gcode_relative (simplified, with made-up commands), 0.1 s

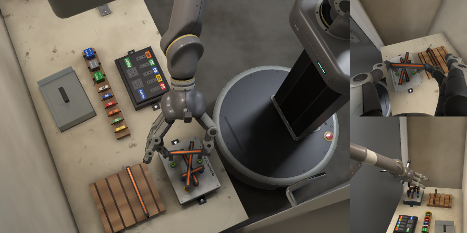R 554 118 184, 26 67 -69, 93 -36 0, 84, tips 0 -58 176, 30 99 175, 0 50 177, -30 94 176. Camera 691 348 1256, -13 -29 -95, -91 41 0

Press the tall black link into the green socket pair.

G91 G1 X-1.4 Y-0.1 Z-10.4 A0.1 B0.0 C1.3 S69.4
